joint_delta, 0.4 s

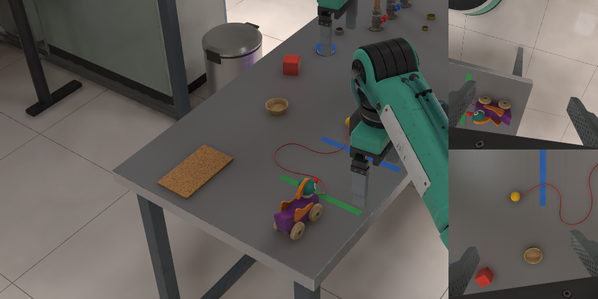R joints 98 9 -86 77 -83 97 -111, 616 48 1044, 0 0 -100, 0 100 0, 110. L joints 1 87 23 129 103 -110 39, 368 441 1059, 0 -1 -100, 4 100 -1, 110. Torso joints 590. Camera 77 1238 1812, 46 -63 -63, -84 -53 -8

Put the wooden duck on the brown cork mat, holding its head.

L613454361472454510348500
